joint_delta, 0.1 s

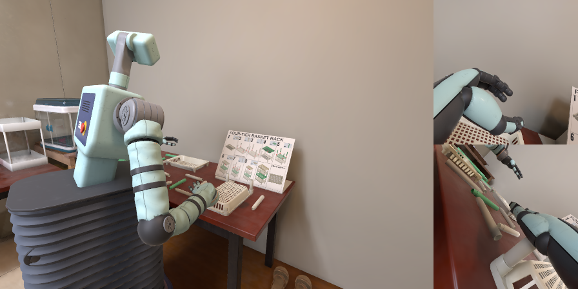R joints 1 32 -18 113 92 -48 -52, 373 -112 623, 21 43 -88, 38 79 48, 25, tips 47 87 62, 22 120 82, 4 129 86. L joints -6 32 5 121 16 -11 94, 496 312 798, 72 -67 -20, -70 -68 -23, 36, tips 13 -15 104, 20 -64 106, 6 -64 105. Torso joints 132. Base. Camera -140 -850 1109, 63 74 -24, 77 -64 2

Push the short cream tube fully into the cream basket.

R492505515519513492501499t500500500m500499500 L499501501503501498501501t500501500i500500499 B500500500
